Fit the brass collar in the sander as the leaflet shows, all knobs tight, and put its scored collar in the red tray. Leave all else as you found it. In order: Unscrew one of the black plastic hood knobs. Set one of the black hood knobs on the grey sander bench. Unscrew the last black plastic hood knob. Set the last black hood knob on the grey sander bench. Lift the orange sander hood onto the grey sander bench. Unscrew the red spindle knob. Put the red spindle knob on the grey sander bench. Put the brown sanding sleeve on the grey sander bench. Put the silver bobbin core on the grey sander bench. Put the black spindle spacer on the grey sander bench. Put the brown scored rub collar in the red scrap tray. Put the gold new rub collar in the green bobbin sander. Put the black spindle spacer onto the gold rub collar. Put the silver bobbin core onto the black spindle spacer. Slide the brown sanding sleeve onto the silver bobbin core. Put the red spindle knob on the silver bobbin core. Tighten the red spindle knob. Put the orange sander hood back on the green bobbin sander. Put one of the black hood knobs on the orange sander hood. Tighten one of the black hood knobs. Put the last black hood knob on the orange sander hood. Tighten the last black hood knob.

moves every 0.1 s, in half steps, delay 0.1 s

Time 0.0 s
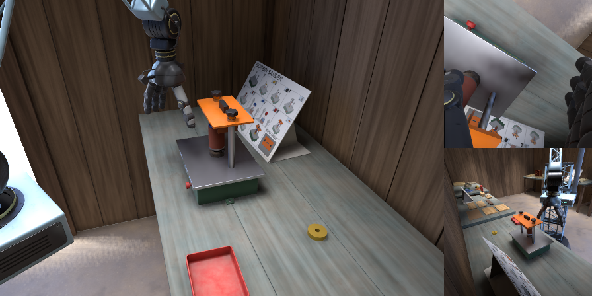C531 R459606482500600500427500569152t500408676i530590678m500590678r470590678e419462405

hold
Ri500503499r500503499
Ri500513494r500513494
Ri500521490r500521490
Ri500528482r500528482
Ri500521485r500521485
Ri500512490r500512490
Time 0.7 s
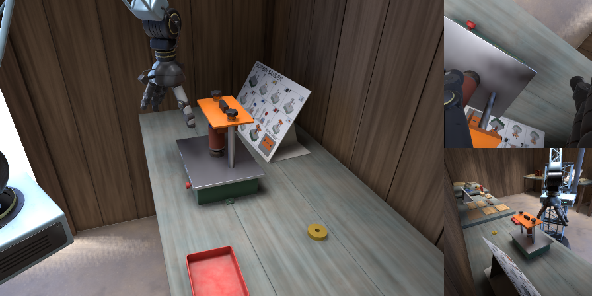C531 R459606482500600500427500569152t500407676i530615665m500590678r470615665e419462405

hold
Ri500508494r500508494
Ri500507494r500507494
R500492500t500504500m500497500
R500478500t500507500m500493500
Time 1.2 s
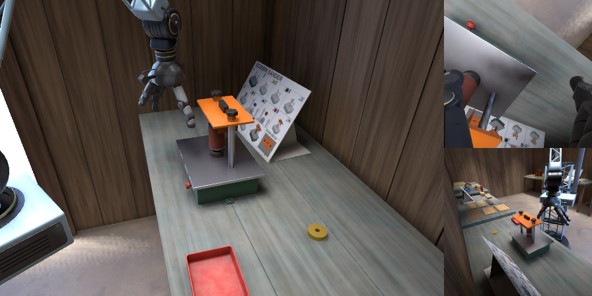C531 R459606482500600500427500569152t500408676i530624658m500590678r470624658e419462405

R500456500t500510500m500490500
R500434498t500511500m500489500
R502428500t500510499m500489499
R504436501t500508499m500489499
R515450506500502500500t500507499m500490499
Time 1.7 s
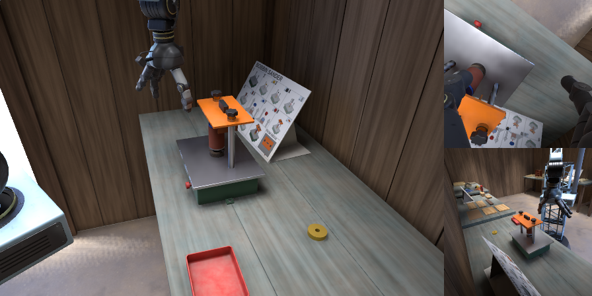C531 R459590482500600500427500569126t500423676i530625657m500572678r470625657e414458398

R530460512500504500500t500506500m500490500
R553466516498508500500t500507500m500489500
R577466525498510500500t500507500m500488500
R594464531500512500500t500508500m500488500
R602462533500514500500t500509500m500488500
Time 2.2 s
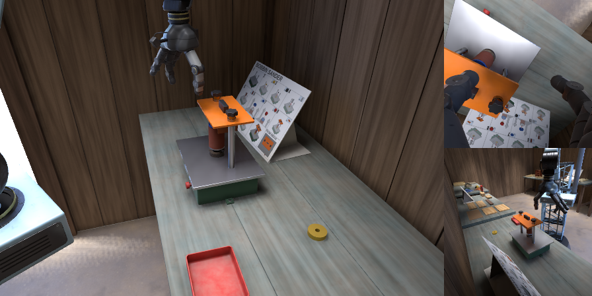C531 R475580488500600500433500574101t500432676i530625657m500556678r470625657e420460401

R598462532500514500500t500509500m500488500
R587468527502512498500t500509500m500488500
R566474521502508498500t500509500m500488500
R543482514t500509500m500489500
R524492509t500510500m500495500
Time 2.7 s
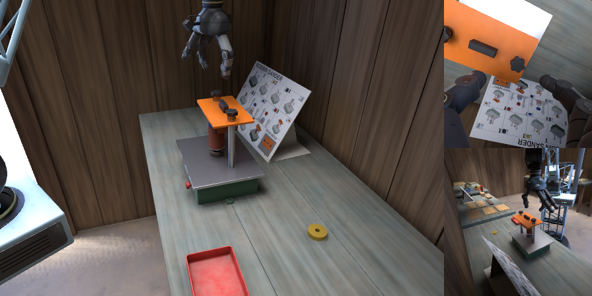C531 R496571494500600500440500580073t500443676i530625657m500539678r470625657e430467407

Rt500509500m500495500
Rt500510500
Rt500511500
Rt500512500
Rt500505499i500499500m500491498r500499500
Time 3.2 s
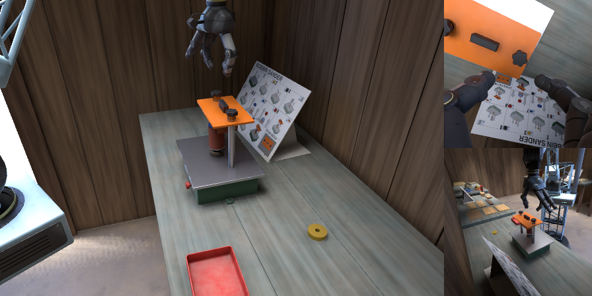C531 R497571495500600500439500580054t500457676i530625657m500535678r470625657e430467408

Rt500501500i500500499m500500501r500500499
Rt500502500i500501499m500501501r500501499
R500506500t500505499i500501500m500496499r500501500
R498520500t500504500i500501500m500502500r500501500
R496542501
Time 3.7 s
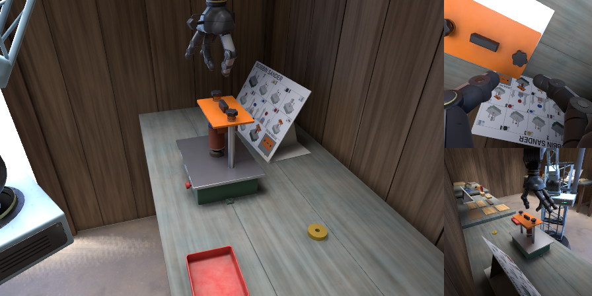C531 R497573495500600500439500580044t500463675i530625656m500530677r470625656e431467408

R494562499
R494570499
R496566501
R498552500
R498536498
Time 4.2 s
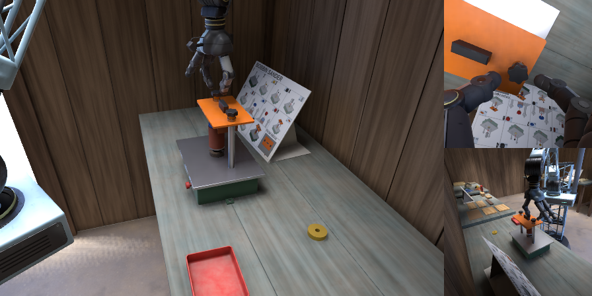C531 R496590495500600500439500580048t500463676i530625657m500534678r470625657e434471412

R500516500
R500504500
hold
hold
hold
R493500507
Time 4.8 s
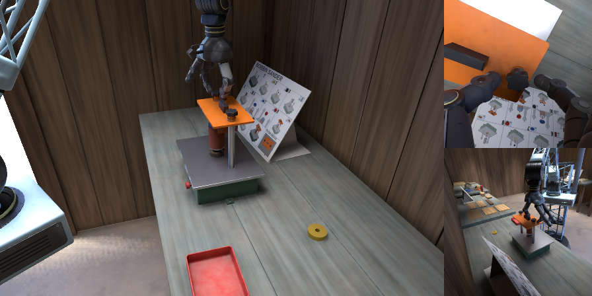C531 R496592495500600500439500580048t500463676i530625657m500534678r470625657e434471412

R490498518
R501498534
R513500547
R504502552
R483500547t500504499
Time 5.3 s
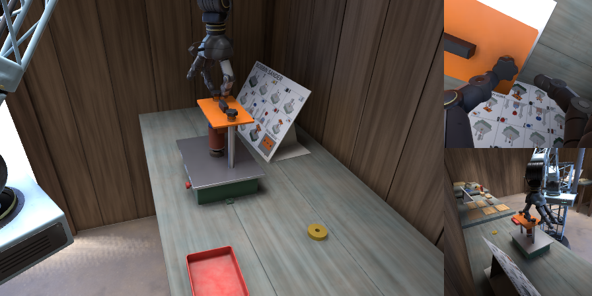C531 R496592504500600500440500580051t500460676i530625657m500534678r470625657e436475418

R464500532t500505499
R453500513
R444500490t500506499
R446500466
R470500450t500498501
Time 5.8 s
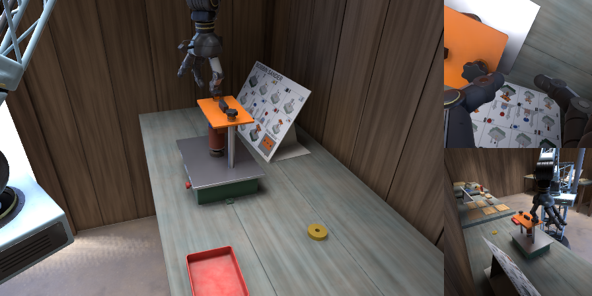C531 R485592506501600500439500579042t500469675i530625657m500534678r470625657e431473418

R492500449t500496501
R516500455t500494502
R535500464t500493502
R550502484t500492502e517508504
R558500508t500491502
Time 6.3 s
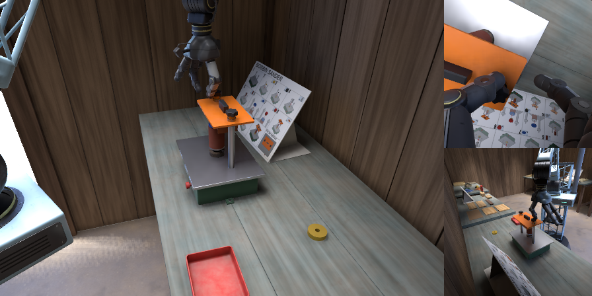C531 R488591496500600500440500580045t500466676i530625657m500534678r470625657e430469412

R556502534t500493501
R535504547
R507500549t500502499
R486498544t500504499
R468500531t500506499
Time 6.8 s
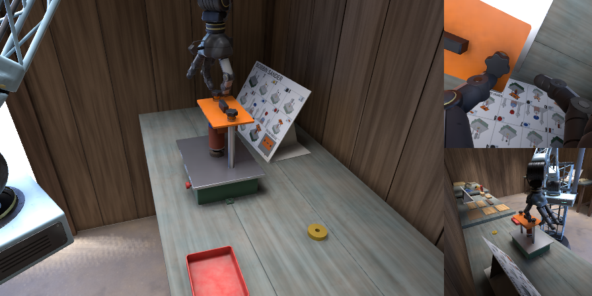C531 R495591506500600500440500580055t500456677i530625657m500534678r470625657e436476420

R454498515t500507499
R444500490t500508499
R442500464t500507499
R464502447t500499500
R492500447
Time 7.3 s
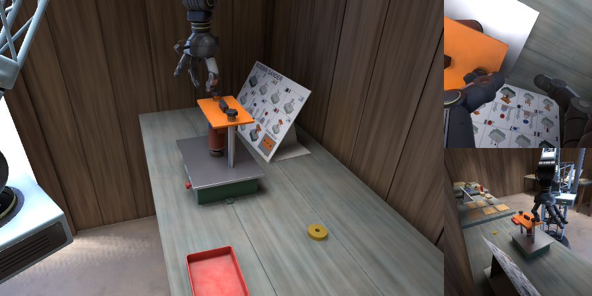C531 R483591503501600500439500579042t500469675i530625657m500534678r470625657e429471416

R516502455t500495501
R533500467t500493501
R549500487t500492502
R556500508t500491502
R558500534t500493501
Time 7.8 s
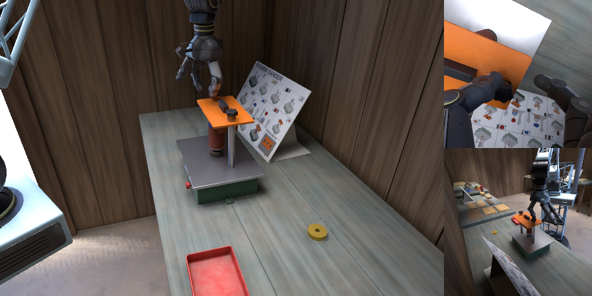C531 R491591496500600500440500580051t500460676i530625657m500534678r470625657e432470413

R538504549
R507500549t500502500
R486500544t500504500
R466500531t500506500
R452498515t500507499
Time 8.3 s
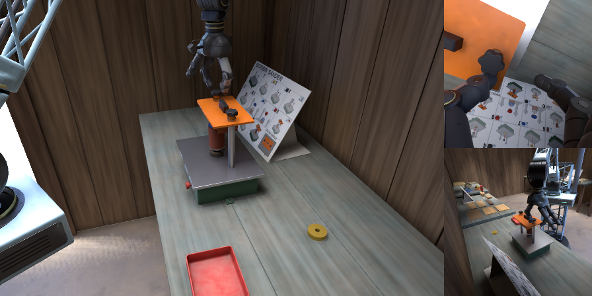C531 R494591508500600500439500580054t500457677i530625657m500534678r470625657e435476420

R444498490t500508499
R442500464t500506499
R468500448
R494502448t500497501
R516502455t500495501
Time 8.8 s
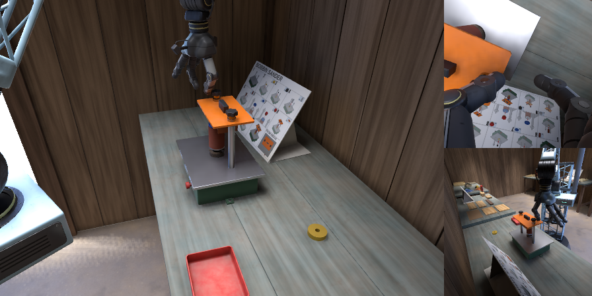C531 R483591501501600500439500579041t500470675i530625657m500534678r470625657e429469414

R533500465t500493501
R549500487t500492501
R556500508t500491502
R541502514t500495501
hold
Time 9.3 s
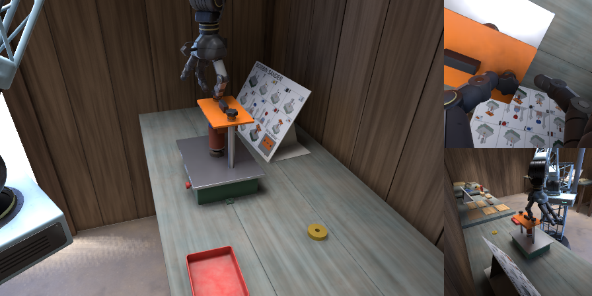C531 R493591497500600500440500580053t500458677i530625657m500534678r470625657e433471413

R499498504t500502500
Rt500504499
R503500506t500505499
R511500521t500506499
R520500539t500507499
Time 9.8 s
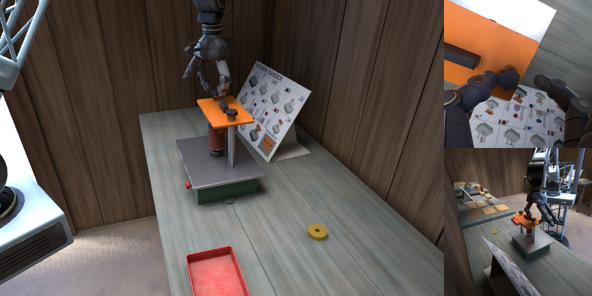C531 R494591499500600500440500580053t500458677i530625657m500534678r470625657e434472415

R509502549t500508499
R487500546t500509498
R464498532t500508498
R451500513t500508498
R448500488e466480491
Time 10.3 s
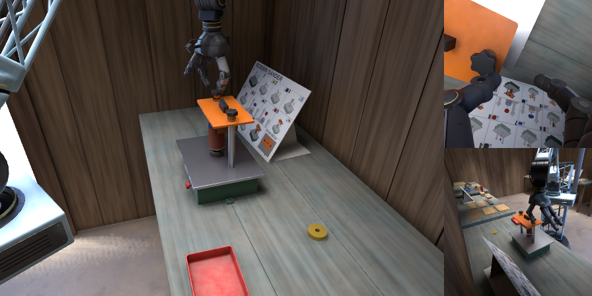C531 R490591509500600500439500579044t500467674i530625657m500534678r470625657e434475420

R453500467t500501500
R471500454t500497501
R492500449t500495502
R518498455t500493502
R536500468t500492502
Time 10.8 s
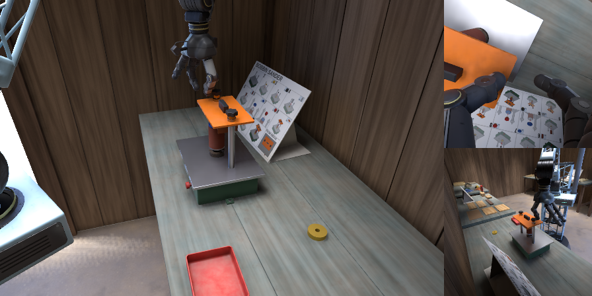C531 R484591498500600500439500579041t500470674i530625657m500534678r470625657e428469413

R551500488t500492502
R558500512t500491502
R556502538t500493501
R534504550
R505498548t500502500
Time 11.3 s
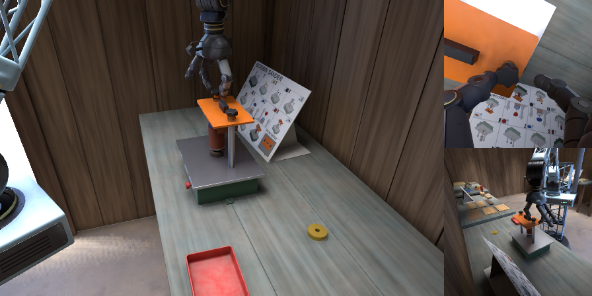C531 R496591502500600500440500580054t500457677i530625657m500534678r470625657e435474417

R484498543t500505500
R466500527t500506499
R453500513t500507499
R459500510t500508499
R471502510t500506499
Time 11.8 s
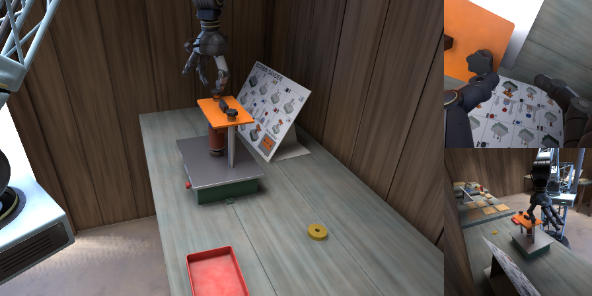C531 R489590509500600500438500578047t500464676i530625657m500534678r470625657e433475420

R511502506
R542502498t500499500
R550500480
R542498468t500498500
R526498456
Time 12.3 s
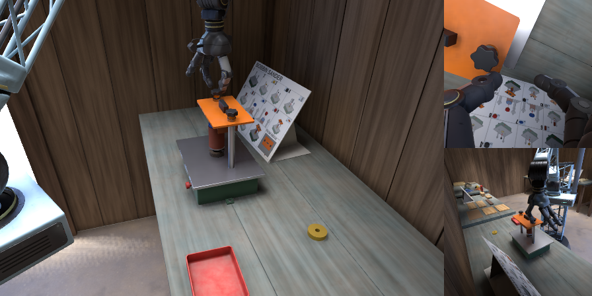C531 R497591506500600500439500580047t500464676i530625657m500534678r470625657e436477420

R510500448
R492498447
R481498454
R484498472
hold
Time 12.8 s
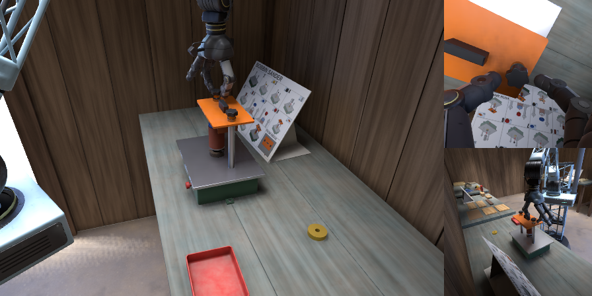C531 R496590495500600501439500580047t500464676i530625657m500534678r470625657e434471412

R500502500
hold
R498500500
R493500509
R491500520
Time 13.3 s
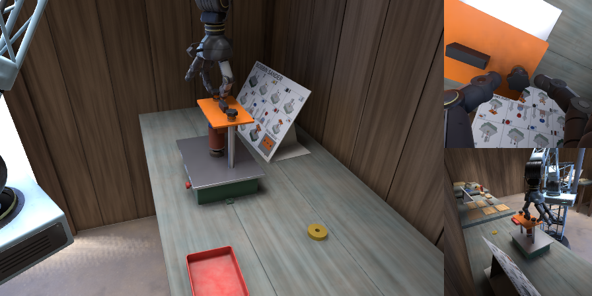C531 R495591495500600500439500580048t500464676i530625657m500534678r470625657e433471412

R499500535
R511500545
R503500550
R487500546t500504500
R468500531t500505500
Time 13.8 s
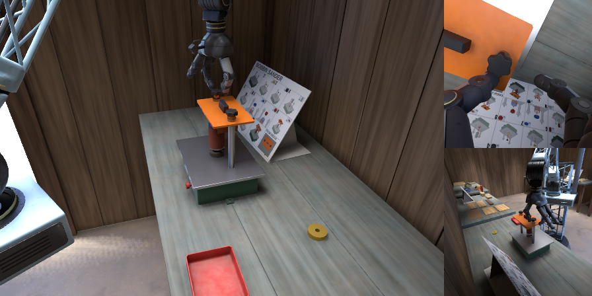C531 R495591506500600500439500580051t500460676i530625657m500534678r470625657e436476419

R458500516
R464500514t500506499
R480500513
R515500506
R540502494t500498500
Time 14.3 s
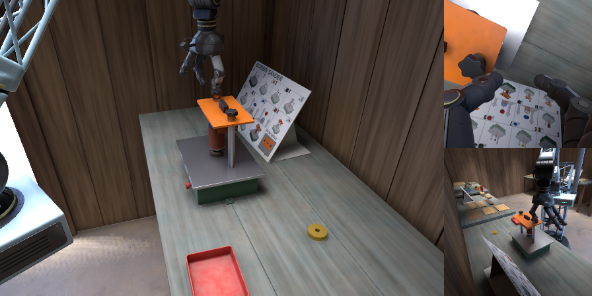C531 R491590510500600500439500579045t500466675i530625657m500534678r470625657e434476421

R543500477
R537498464
R522500454
R507500450
R491498451
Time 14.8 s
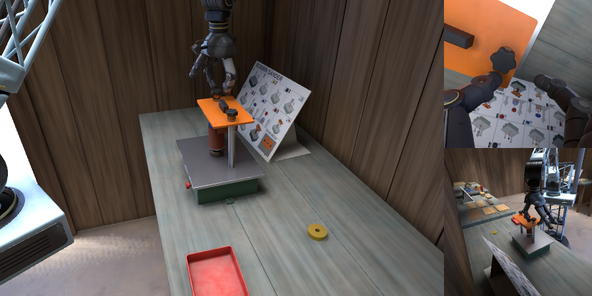C531 R498591501500600500439500580047t500464676i530625657m500534678r470625657e436474416

R481498456
R484498472
hold
hold
hold
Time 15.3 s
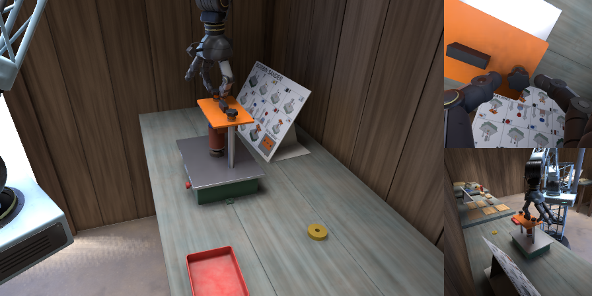C531 R496590495500600500439500580047t500464676i530625657m500534678r470625657e434471412

R500500500500532500500e488500514
R500500500500564500500
R500500500500574500500
R502498498500574500500t500501500m500498500
R502498500500574500500t500505500m500495500
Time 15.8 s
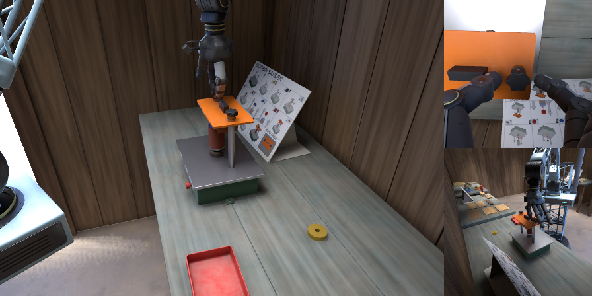C531 R496591494500600500487500599047t500464676i530625657m500534678r470625657e430471415

R498500502500570500500t500508500m500491500
R500502500500544500500t500511500m500489500
Rt500502500i500499500m500496499r500499500
Rt500508498i500497503m500488496r500497503
Rt500513496i500493506m500479492r500493506
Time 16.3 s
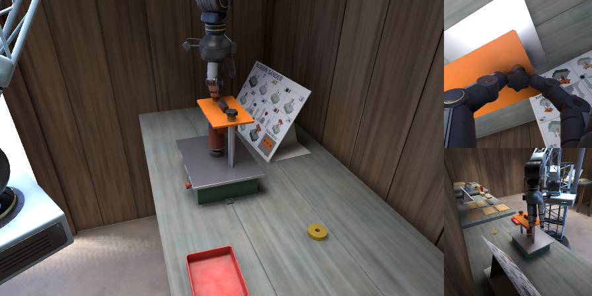C531 R496591495500600500521500598030t500472676i530624658m500525677r470624658e428471417

Rt500517494i500492506m500475490r500492506
R500498498500494500500i500491507m500476491r500491507
R500498500500468500500i500492506m500476491r500492506
R500500500500438500500i500496503r500496503
R500500500500424500500
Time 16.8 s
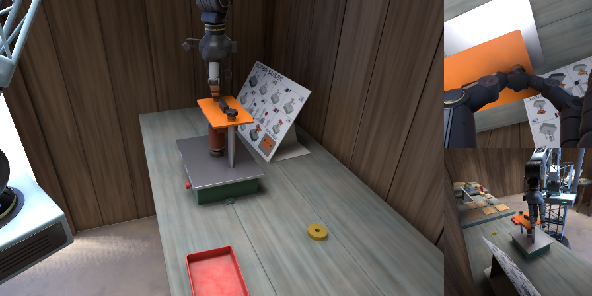C531 R496591495500600500497500600027t500474675i530608670m500524677r470608670e429471416

R500498500500422500500
R500498498500422500500
R500498498500422500500
R500500500498424500500i500499500r500499500
R500500500498424500500
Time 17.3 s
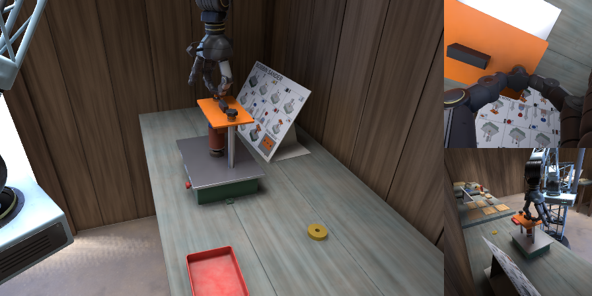C531 R496590494500600500430500571027t500474675i530608670m500524677r470608670e435471411

R500500500500424500500
R502500498500424500500i500495503r500495503
R502498500500424500500i500493504r500493504e515502490
R500500502500422500500
R498500500500422500500
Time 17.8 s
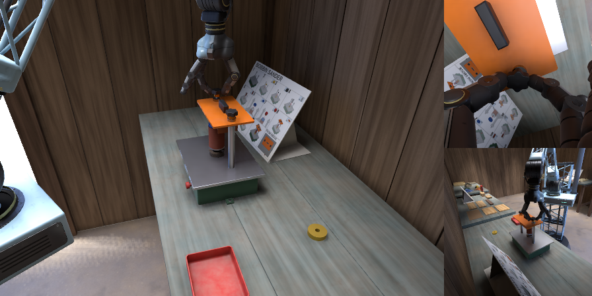C531 R496590495500600500400500505027t500474675i530602674m500524677r470602674e439471408

R500498498500428500500t500516495i500497501r500497501
R500498500500456502500
Ri500497501r500497501
Ri500496501r500496501
hold
